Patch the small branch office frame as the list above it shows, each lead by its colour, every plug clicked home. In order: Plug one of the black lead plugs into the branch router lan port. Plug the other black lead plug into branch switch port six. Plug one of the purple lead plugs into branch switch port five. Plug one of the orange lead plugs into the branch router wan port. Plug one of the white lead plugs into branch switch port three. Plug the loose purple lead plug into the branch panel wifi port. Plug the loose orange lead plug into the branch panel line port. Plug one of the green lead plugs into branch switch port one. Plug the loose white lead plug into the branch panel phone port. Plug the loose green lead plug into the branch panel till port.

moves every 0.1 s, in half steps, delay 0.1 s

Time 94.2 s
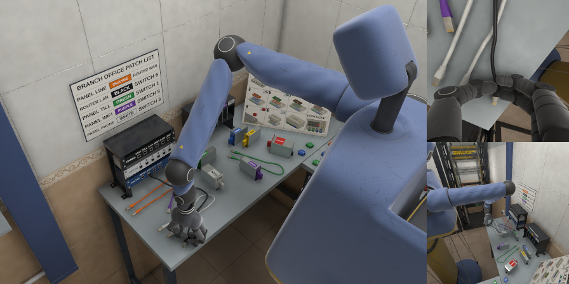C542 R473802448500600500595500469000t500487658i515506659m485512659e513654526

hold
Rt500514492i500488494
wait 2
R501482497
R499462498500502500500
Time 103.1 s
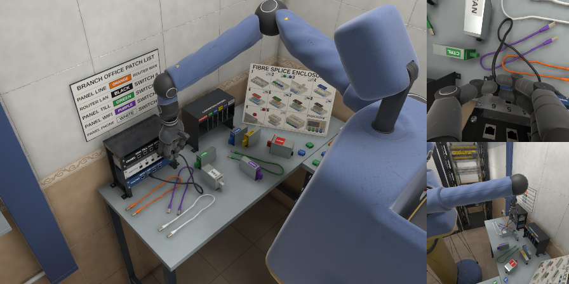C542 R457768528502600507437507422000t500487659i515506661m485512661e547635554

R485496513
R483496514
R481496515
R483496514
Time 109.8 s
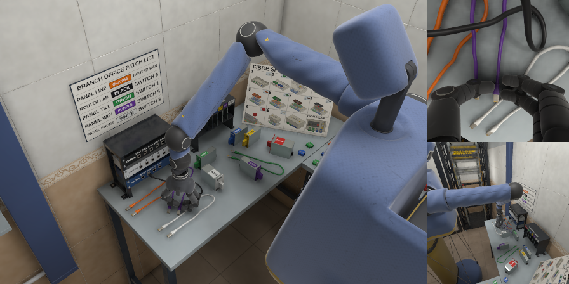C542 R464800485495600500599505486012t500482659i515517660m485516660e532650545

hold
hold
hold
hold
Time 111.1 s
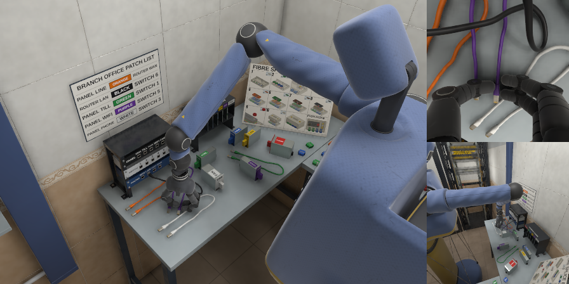C542 R464800485495600500599505486009t500483659i515515660m485515660e532651545

Rt500505500i500495500m500495500
Rt500499500i500495500m500500499
Rt500499499i500494499m500500499
Ri500494499
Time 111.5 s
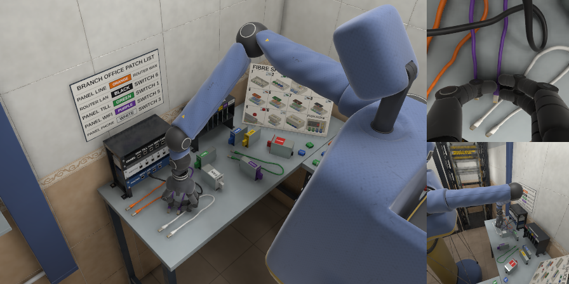C542 R464800485495600500599505486003t500486660i515509661m485513660e532651545

Rt500501499i500499499
R501500497t500504498i500498498m500497499
hold
Rt500504498
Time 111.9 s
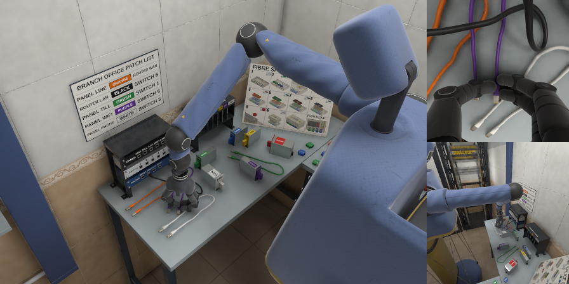C542 R464800485495600500599505486002t500486659i515507660m485513660e532651545

Rt500504498i500497498
R498500497t500505498m500497499
Rt500505497i500496498
Rt500505497m500496499
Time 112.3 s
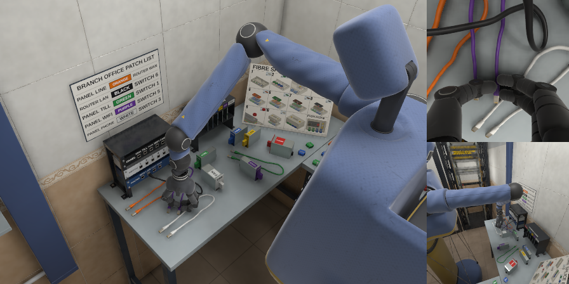C542 R464800485495600500599505486001t500487659i515507660m485513660e532651545

Rt500506496i500495497m500495498
hold
Rt500507496
Ri500494497m500494498
Rt500508496
Rt500508495i500494496
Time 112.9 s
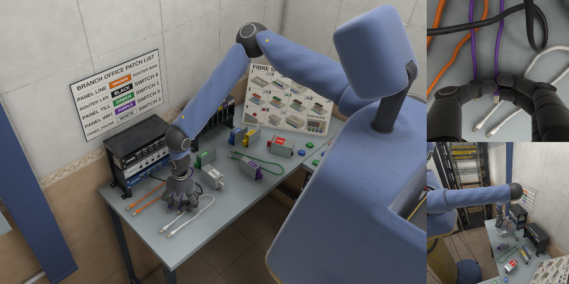C542 R464800485495600500599505486001t500487659i515507660m485513659e532651545

R501502497t500509495i500493496m500493497
Rm500492497
Ri500492496
R499490498501502497500t500510494m500492497
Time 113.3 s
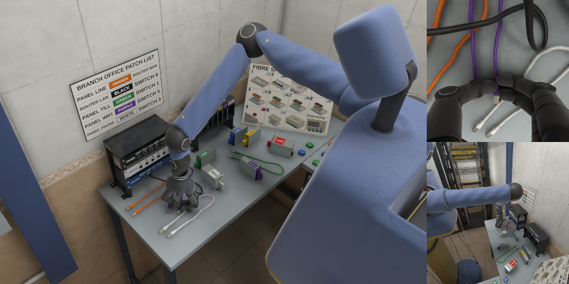C542 R464801485495600500599505486000t500487659i515507660m485513659e532651545

R499474498i500492495m500491496
R496450498500506496500t500512493i500491495
R498428501501514495500i500491494m500490495
R497414506501528495500t500513492
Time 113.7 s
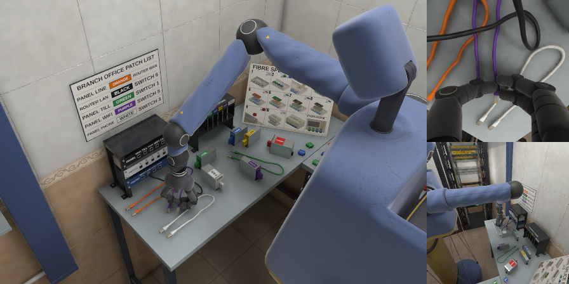C542 R464794485498600500598502483000t500487659i515506660m485513660e532648545

R497412511500542496500i500490494m500489495e520452511
R497416515500552496500
R498426517501556497500t500514491i500489493m500488494
R498440517501556497500
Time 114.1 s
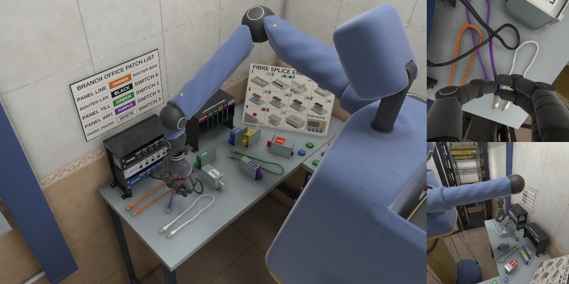C542 R464776488500600500588500453000t500487659i515506661m485513660e536638547

R498452517499556498500
R499462519500556500500t500515490i500488492m500487493e522496515
R502468520502556499500e519496512
R504476519502554499500e519498512
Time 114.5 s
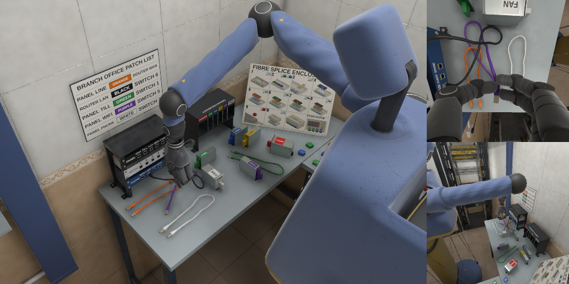C542 R464767493500600500562500421000t500487659i515505660m485513660e541635551

R504480519502554499500
R505486520502554499500
R506490522500556500500
R506494522500556500500
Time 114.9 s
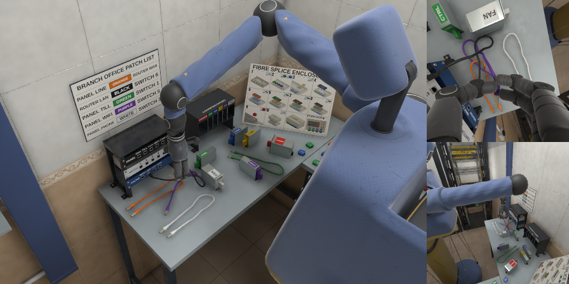C542 R465763498500600500526500404000t500487659i515505660m485513660e545635553

R506494522502556499500
R504496523501556497500e512514509
R500498523501556497500e507504505
R496500525501554497500e502484499
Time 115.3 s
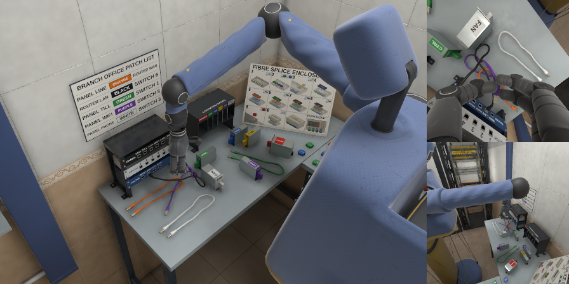C542 R466763503501600500485500401000t500487659i515505660m485513660e549639556

R493502527502554496500e499488498
R487504530502552496500e497504499
R485510530501548495500e492520498
R477512532500542493500e485522495
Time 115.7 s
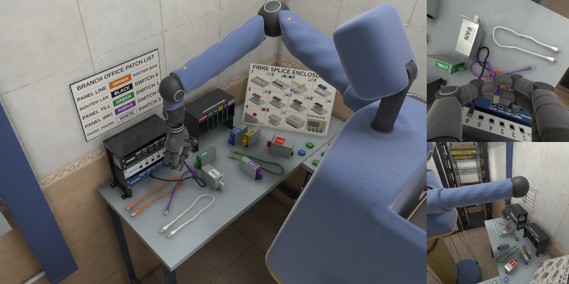C542 R464764510503600500449502414000t500487659i515505660m485513660e549637556

R471514530499534494500e477514488
R469512527499528494500e470492480
R473510522499522494500e469490478
R480506514500514496500
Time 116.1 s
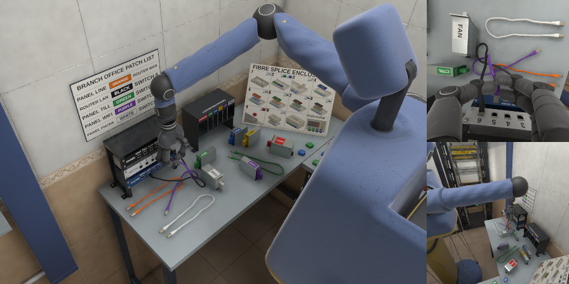C542 R458767516508600497430504429000t500487659i515505660m485513660e545638554

hold
R500498500
hold
R501498497500500500500
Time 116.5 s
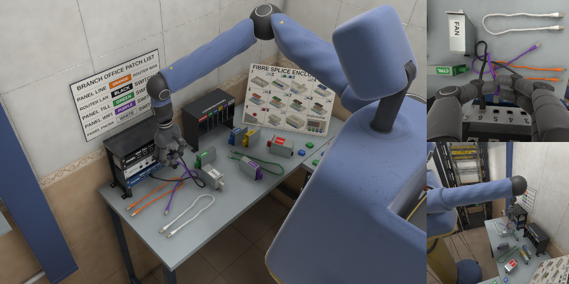C542 R456768518509600497427504432000t500487659i515505660m485513660e543638552

hold
hold
hold
hold
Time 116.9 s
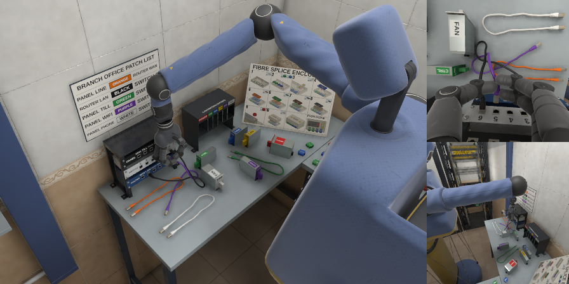C542 R456768518509600496427504432000t500487659i515505660m485513660e543638552

hold
hold
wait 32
R497496499503498498500
R495494503508498498500
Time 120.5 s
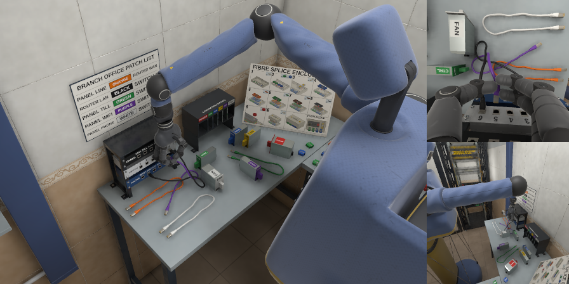C542 R456768518509600496427504432000t500487659i515504660m485513660e543638552

R490494503506498499500
R491496505
R492498507
R492498507
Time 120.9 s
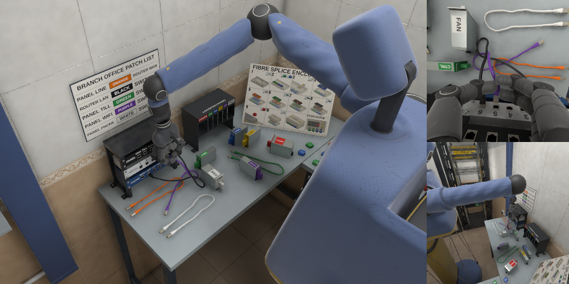C542 R455767520510599500428507431000t500487659i515504660m485513660e540637550

R493498504
R496498500
R497498499
R497496499
